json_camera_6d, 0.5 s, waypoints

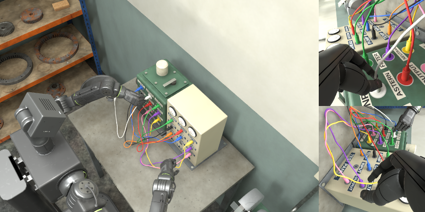R 70 273 1353, 64 11 76, -49 -71 51, 9, tips 13 24 105, 12 55 106, 5 36 62, -8 34 55, -18 33 50. L -79 -33 1577, 68 -8 72, -58 -66 48, 0, tips 14 -31 105, 14 -47 105, 6 -37 54, -8 -35 48, -19 -35 43. Base. Camera 1464, -1 -59 -81
{"right": {"position": [0.070, 0.273, 1.353], "rotation": [-0.599, 0.696, 0.396, -0.487, -0.709, 0.510], "gripper": 0.009, "thumb": [0.013, 0.024, 0.105], "index": [0.012, 0.055, 0.106], "middle": [0.005, 0.036, 0.062], "ring": [-0.008, 0.034, 0.055], "little": [-0.018, 0.033, 0.050]}, "left": {"position": [-0.079, -0.033, 1.577], "rotation": [-0.438, 0.748, 0.498, -0.582, -0.658, 0.477], "gripper": 0.000, "thumb": [0.014, -0.031, 0.105], "index": [0.014, -0.047, 0.105], "middle": [0.006, -0.037, 0.054], "ring": [-0.008, -0.035, 0.048], "little": [-0.019, -0.035, 0.043]}, "base": [0.000, 0.000, 0.000]}

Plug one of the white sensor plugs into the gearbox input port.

{"right": {"position": [0.069, 0.274, 1.352], "rotation": [-0.599, 0.696, 0.396, -0.487, -0.709, 0.510], "gripper": 0.009, "thumb": [0.013, 0.024, 0.105], "index": [0.012, 0.055, 0.106], "middle": [0.005, 0.036, 0.062], "ring": [-0.008, 0.034, 0.055], "little": [-0.018, 0.033, 0.050]}, "left": {"position": [-0.080, -0.031, 1.576], "rotation": [-0.437, 0.748, 0.499, -0.582, -0.659, 0.477], "gripper": 0.009, "thumb": [0.013, -0.024, 0.105], "index": [0.013, -0.055, 0.106], "middle": [0.006, -0.037, 0.060], "ring": [-0.008, -0.034, 0.053], "little": [-0.017, -0.033, 0.049]}, "base": [0.000, 0.000, 0.000]}
